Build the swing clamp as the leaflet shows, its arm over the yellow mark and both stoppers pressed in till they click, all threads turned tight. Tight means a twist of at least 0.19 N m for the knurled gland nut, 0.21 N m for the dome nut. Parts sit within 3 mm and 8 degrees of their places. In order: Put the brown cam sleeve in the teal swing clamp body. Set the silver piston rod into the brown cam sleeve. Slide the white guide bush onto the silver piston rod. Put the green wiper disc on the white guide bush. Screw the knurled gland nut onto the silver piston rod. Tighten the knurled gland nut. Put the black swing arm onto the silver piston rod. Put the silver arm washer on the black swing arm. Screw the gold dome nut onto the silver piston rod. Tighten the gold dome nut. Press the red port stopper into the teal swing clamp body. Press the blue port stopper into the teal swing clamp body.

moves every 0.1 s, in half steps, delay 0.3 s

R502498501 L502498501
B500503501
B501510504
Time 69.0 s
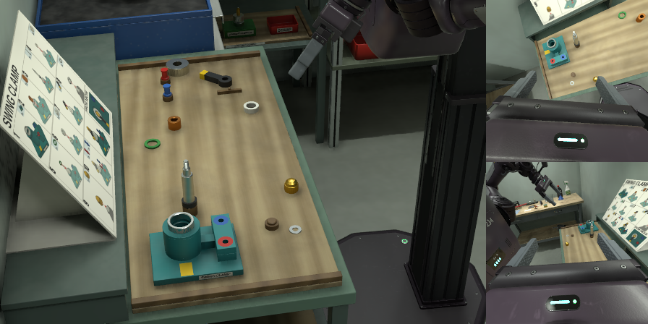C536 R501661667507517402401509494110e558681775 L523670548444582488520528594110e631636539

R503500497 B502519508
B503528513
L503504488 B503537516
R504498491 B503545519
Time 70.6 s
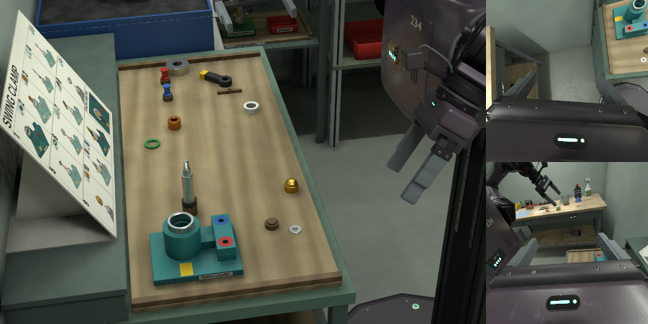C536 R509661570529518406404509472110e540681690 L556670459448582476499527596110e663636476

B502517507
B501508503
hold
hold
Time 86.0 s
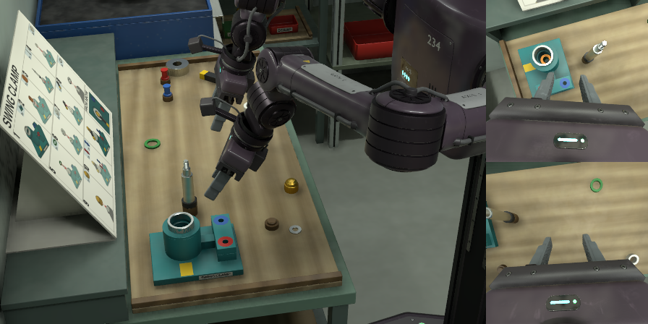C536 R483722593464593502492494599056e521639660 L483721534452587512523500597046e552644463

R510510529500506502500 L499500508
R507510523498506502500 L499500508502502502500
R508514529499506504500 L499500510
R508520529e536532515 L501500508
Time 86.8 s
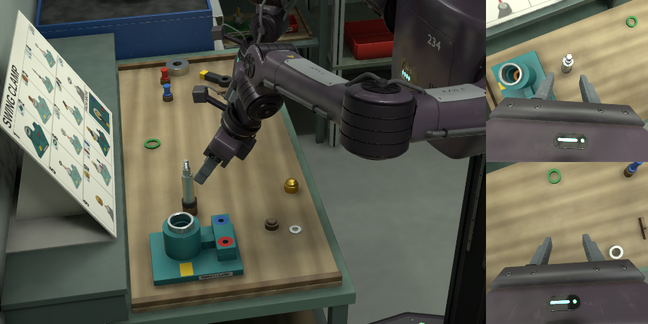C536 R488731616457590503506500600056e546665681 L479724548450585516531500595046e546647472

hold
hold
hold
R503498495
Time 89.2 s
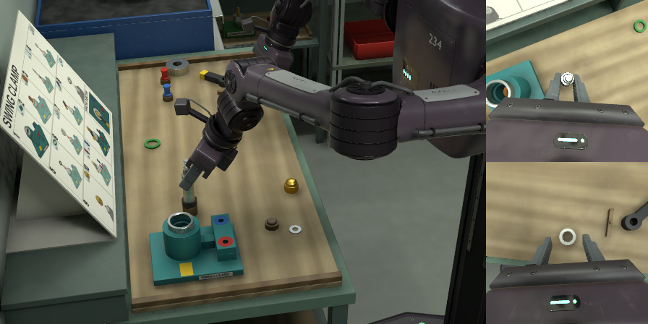C536 R502741646457589485467500594056e603673678 L470732551451586516531500595021e542652479

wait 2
L504490499
L504478499
L502460500
L504448497
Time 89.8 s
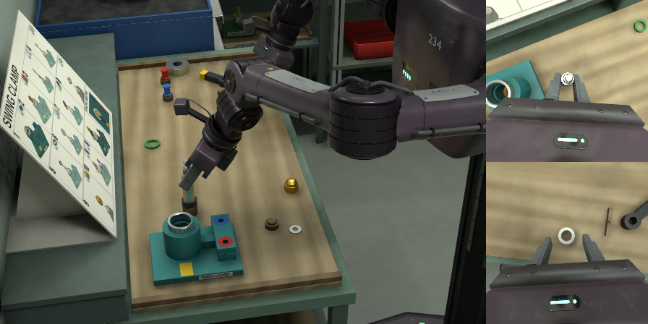C536 R502741646458589485467500594056e602673678 L470732551451586516531500595021e542652479

L503440490500498500500
L501438476500494500500
L501440451500488500500
L500444429500486500500
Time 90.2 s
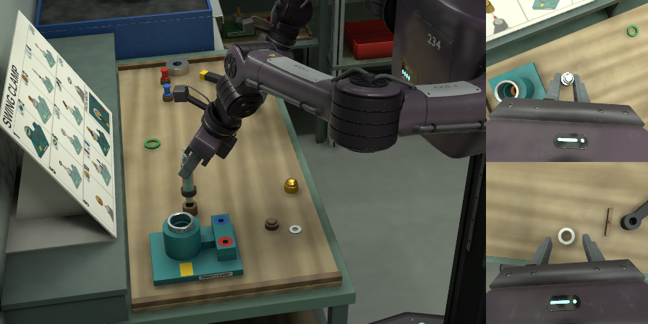C536 R502741646457589485467500594056e603673678 L470722550451586516531500595021e543647478

L500454415500484500500
L500464413500484500500
L499476421500486500500
L499486434500488502500e520492473
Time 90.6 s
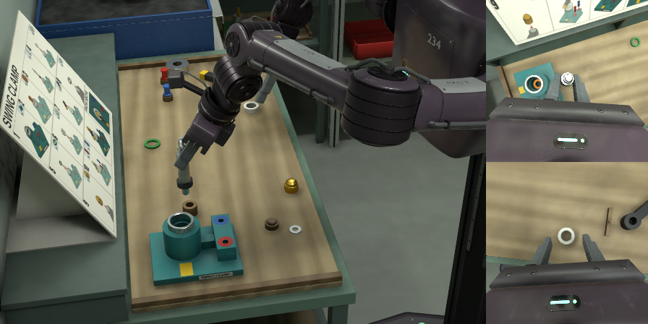C536 R502741646458589485467500594056e603673678 L469710536450586511521500598021e548642470

L502502455500492502500
L502510473500496500500
L502508488
hold
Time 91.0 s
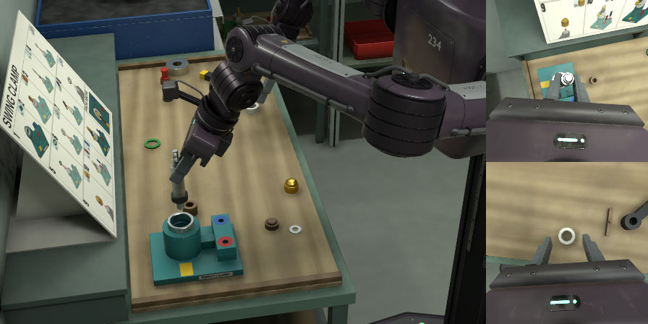C536 R502741646458589485467500594056e603673678 L469708522449586506512500599021e553640463

hold
hold
R497510496 L504502499500500502500
R491520493 L504510497
R489524493 L504526497
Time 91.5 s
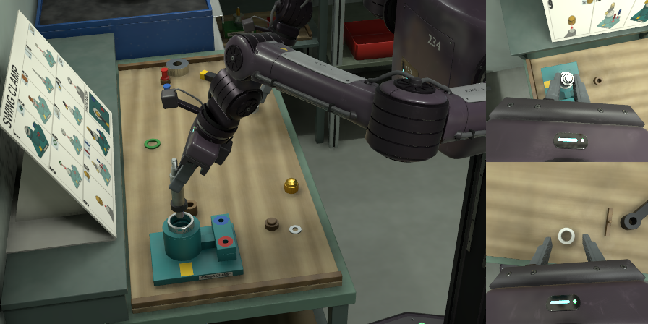C536 R502741646458589485467500594056e603673678 L469709520449586506511500599021e554641462

R491522495500500500460 L504536497
R495516495500500500460e484508504 L504538499
R497510496500502500460 L504532499
R500504498500500500460 L504524497
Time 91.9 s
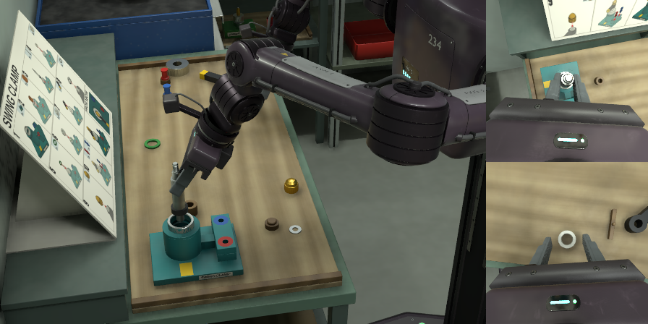C536 R500745645458589485467500594056e600673680 L469713520449586506511500599021e553643462

R502500498500500500464 L504516499
L504512499
L504516499500500500525
L502520500
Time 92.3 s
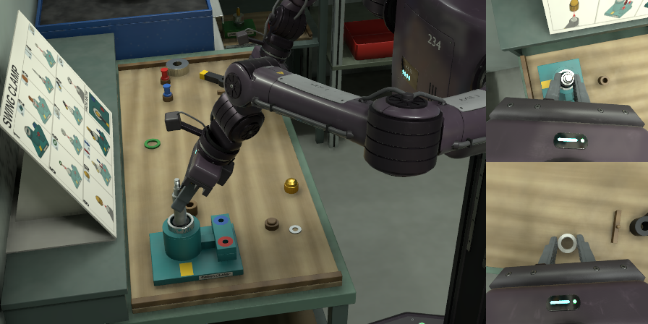C536 R499748644458589485467500594035e598674680 L469721520449586506512500599021e553647461

L504520497
L504512497
hold
hold
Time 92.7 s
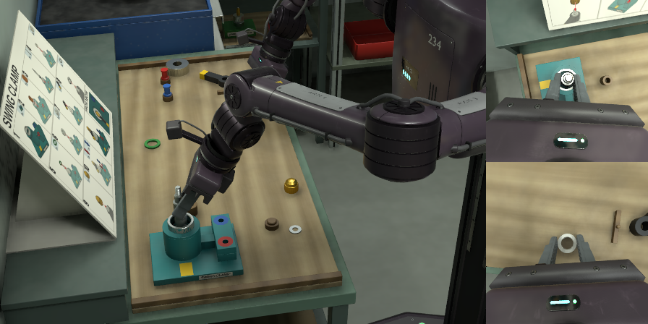C536 R499748644458589485467500594035e598674680 L469726520449586506511500599021e552650461

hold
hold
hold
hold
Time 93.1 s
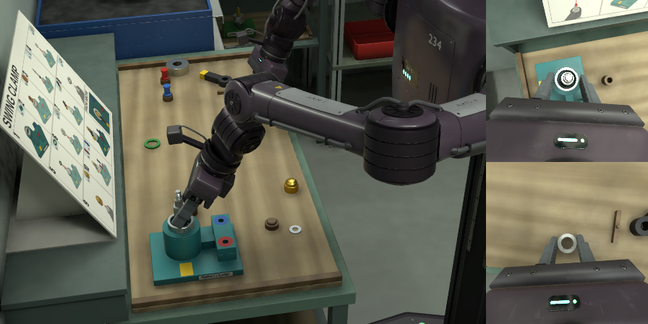C536 R499748644458589485467500594035e597674680 L469727520449586506511500599046e552650461

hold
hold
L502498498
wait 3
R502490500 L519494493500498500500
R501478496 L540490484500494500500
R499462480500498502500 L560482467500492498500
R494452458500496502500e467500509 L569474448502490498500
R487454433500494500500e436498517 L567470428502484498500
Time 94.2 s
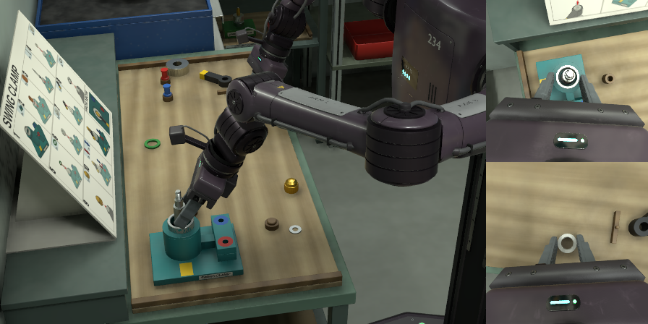C536 R499746644458590485467500594035e597673680 L473726519449586505509500600046e554649459

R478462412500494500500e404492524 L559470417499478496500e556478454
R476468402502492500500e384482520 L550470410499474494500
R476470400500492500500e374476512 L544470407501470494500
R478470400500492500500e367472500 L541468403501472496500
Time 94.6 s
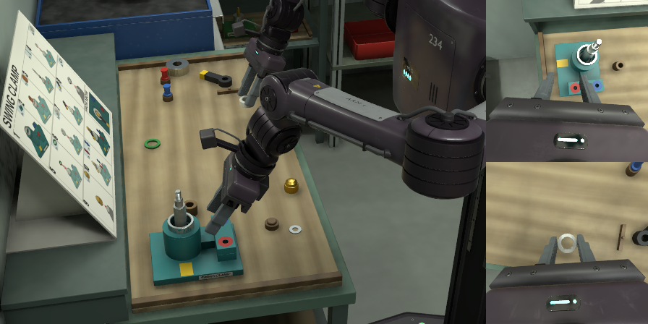C536 R496737633458589484464500593036e591673682 L485720507449586501500499600046e563647450

R480470400500490500500e363466485 L537468404499476496500
R480470400500490500500 L532472413499482496500
R478472400500490500500 L524476426498488498500
R478470400500490500500 L517484445498492500500
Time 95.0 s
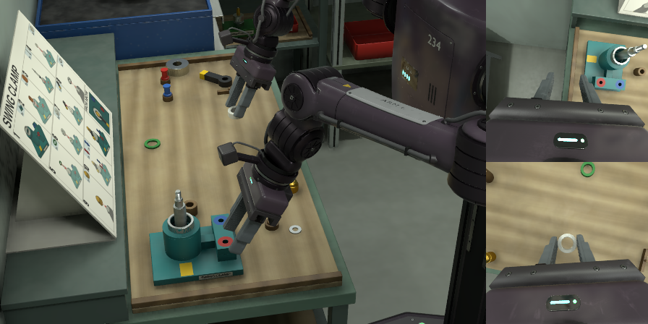C536 R490730608459590481457499590035e557666684 L495713484454588490477499597046e579643440

R478470400500490500500e386454433 L511488462e525492492
R478470400498490500500e399452425 L507492481500498500500e512486500
R478470402498490500500 L505496495e500494502
R480470402500490500500
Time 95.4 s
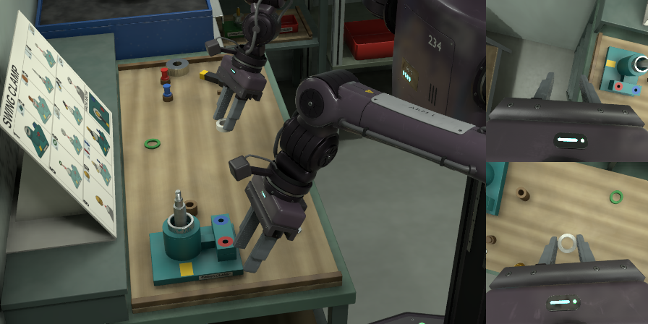C536 R484724586461590479451499587035e529657672 L498709471455588486471500596046e588643436

R480470402500490500500
R478470400498490500500
R478472402498490500500
R478470402498490502500
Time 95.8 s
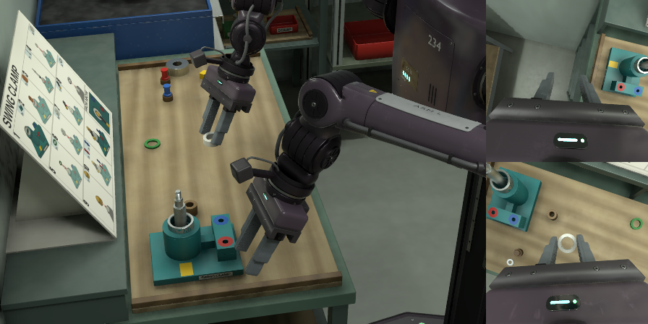C536 R479718564463590476444500583035e512648654 L499709470455588486471500596046e589642436

R478470402500490502500e469472407
R478470402500492502500
R478470404498492502500
R482476414498494500500
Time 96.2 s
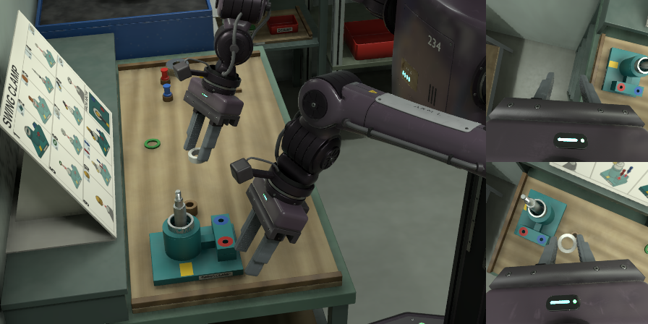C536 R474713545465590473439500579035e505644639 L499709470455588486471500596046e589642436

R484486430498496500500
R489500453498496500500
R494510475
R499508490
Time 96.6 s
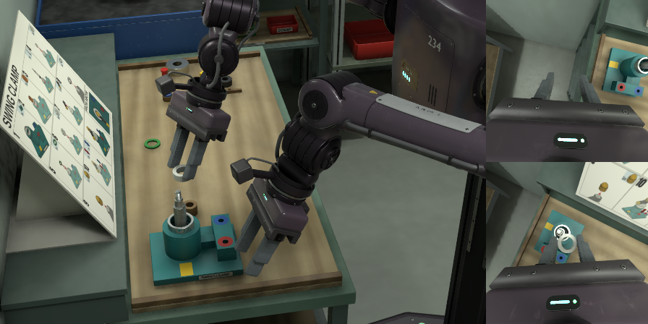C536 R469707523466590471435500576035e501639616 L499709470455588486471500596046e589642436

hold
hold
hold
hold
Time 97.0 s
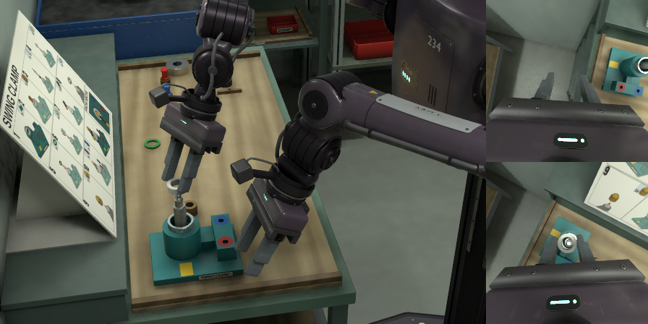C536 R468709519467589470434500575035e500640612 L499709470455588486471500596046e589642436

hold
R501500504 L501498504
L501498506
R501500504
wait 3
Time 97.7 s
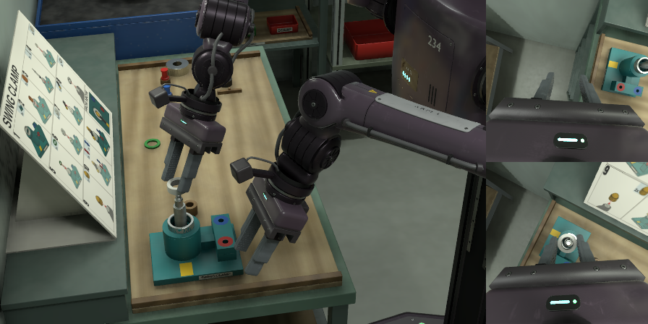C536 R468709519467589470434500575035e500640613 L499709470455588486471500596046e589642436

R503502504
R501508506
R501524504
R502538502
R502538502500500502500
R502530502
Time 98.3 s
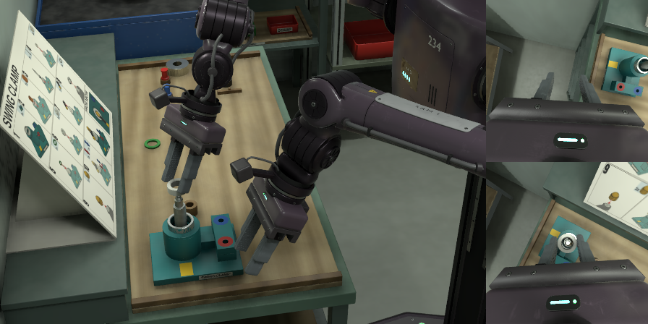C536 R468710519467589470434500575035e500641613 L499709470455588486471500596046e588642436

R500524502
R503524504
R503530504
R500536502500500500522e497514492
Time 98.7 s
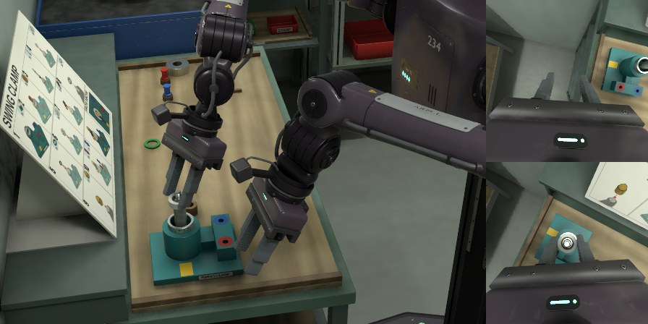C536 R468719519466589471434500575035e499645612 L499709470455588486471500596046e588642436

R500534502e497512494
R502522502
R502510502
hold
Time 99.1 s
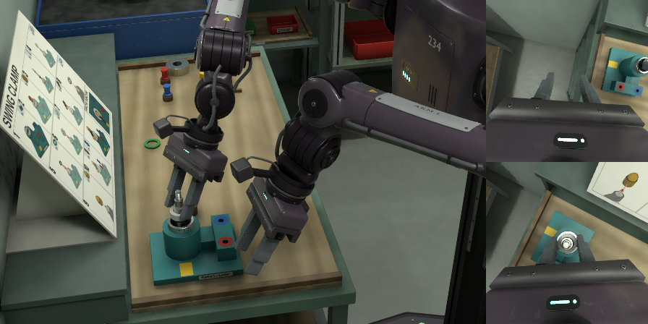C536 R468725519466589471434500575035e498648612 L499709471455588486471500596046e588642436

hold
hold
hold
hold
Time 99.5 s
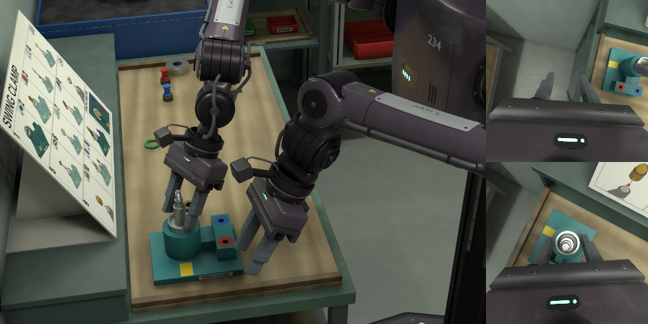C536 R468728519466589471434500575057e498649612 L499709471455588486471500596046e588642436

R515494518500502500500
R525492537500504500500
R527494563500508500500
R522498586500512500500
R508504600500518500500
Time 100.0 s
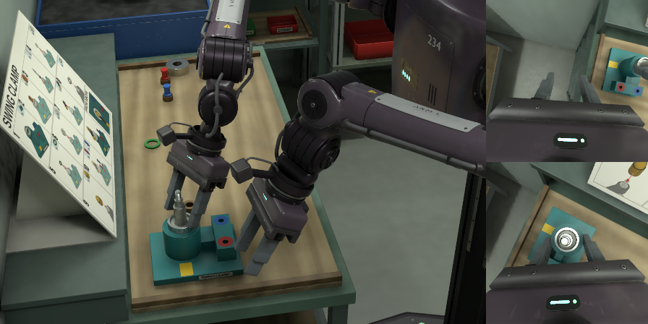C536 R471728523466590471435500576057e498649615 L499709470455588486471500596046e588642436

R495510606502524500500
R484514605502530500500e519504566
R476516604500532500500e523504563
R472518603500532500500
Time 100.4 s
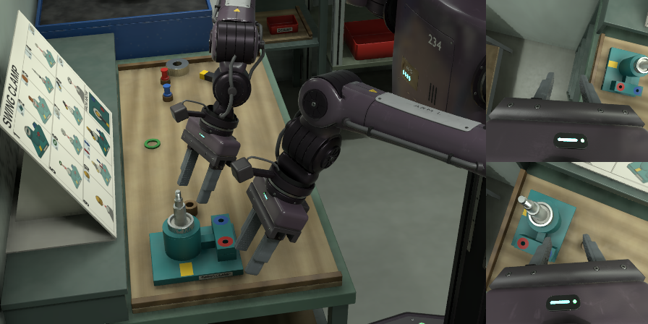C536 R472729543462590477446499584057e501650632 L499709471455588486471500596046e588642436

R468518601500530502500
R466520600500528502500
R463520598500526502500
R461520596501524504500
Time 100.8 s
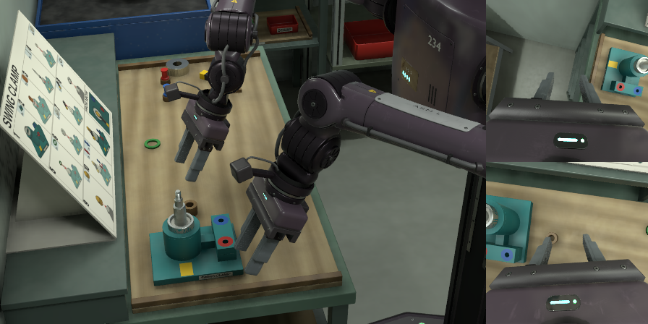C536 R466733566457589486468499595057e507652647 L499709471455588486471500596046e588642436

R461520596501524504500 L502500500
R463520596501522504500e536508541
R465520594499518504500
R468516585499516504500
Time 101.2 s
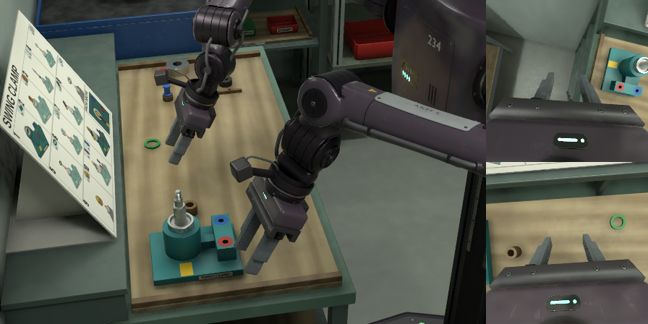C536 R457737588454588495486499599057e515656659 L499709471455588486471500596046e588642436

R474514572500512502500
R481508551500508502500
R489506534
R494502517500502502500
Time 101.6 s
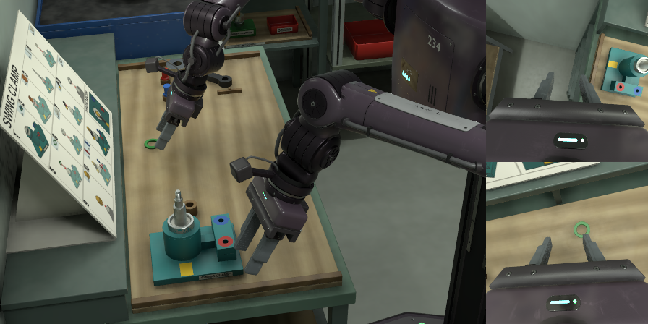C536 R449742607451587500498499600057e523659667 L499709471455588486471500596046e588642436

hold
hold
hold
hold
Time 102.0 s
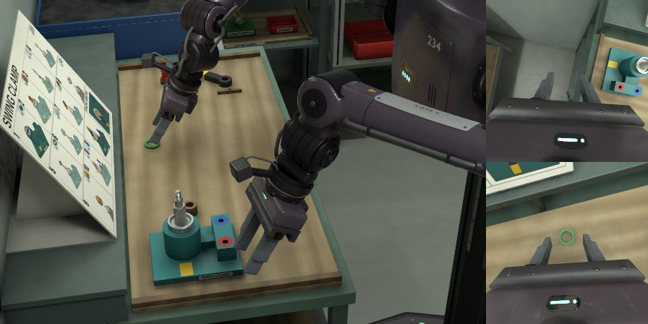C536 R447743611450587501501500600057e525659668 L499709471455588486471500596046e588642436

hold
R504496497
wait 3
R496510499
R490520497
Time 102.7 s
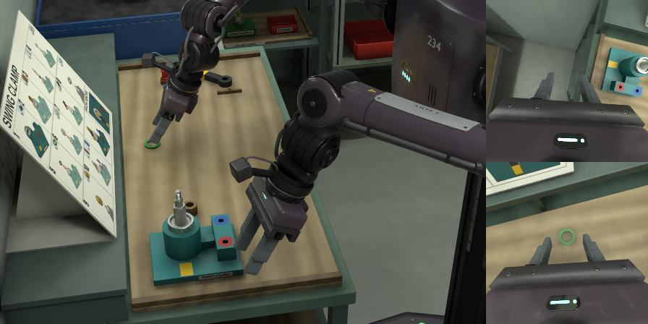C536 R448743611450587501501499600057e524659668 L499709471455588486471500596046e588642436

R488522500
R490520499500500500460
R494514499498500500460
R496508499498500500460
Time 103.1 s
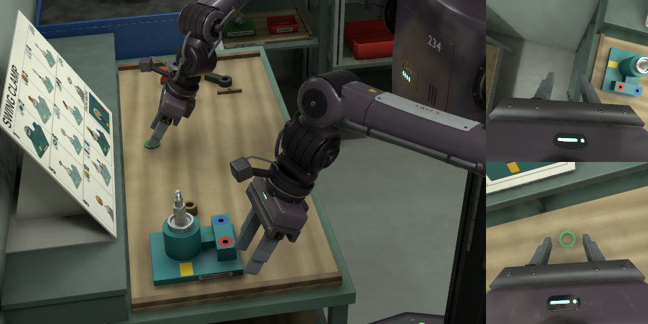C536 R445746611451587501501499600057e523660667 L499709471455588486471500596046e588642436

R500504500
R502500500500500500460
R502500500500500500465
hold
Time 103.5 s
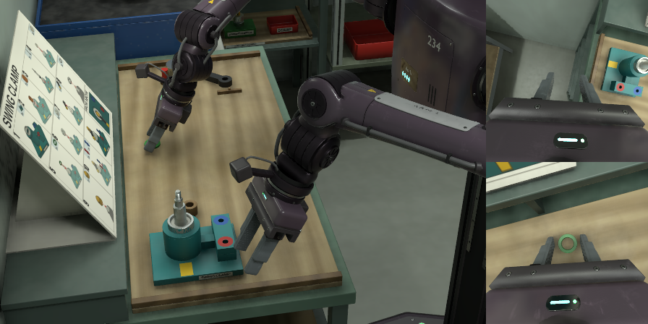C536 R444749611451587500501500600035e522660666 L499709471455588486471500596046e588642436

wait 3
R502490500
R503478495
R507460481500496500500
R513448462502492500500
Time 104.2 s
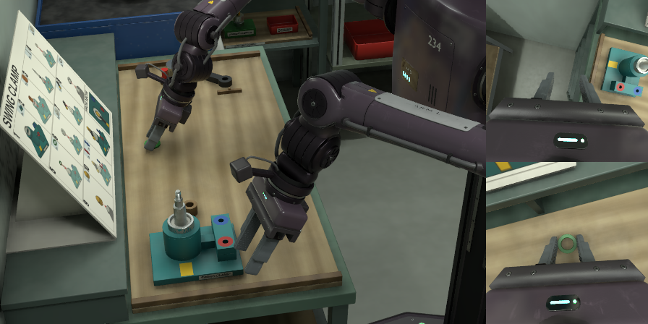C536 R444749611451587500501500600034e522660666 L499709471455588486471500596046e588642436

R519448435502488498500e472476472
R524454412501482496500e462472459
R527458401502480498500
R529460401500478498500
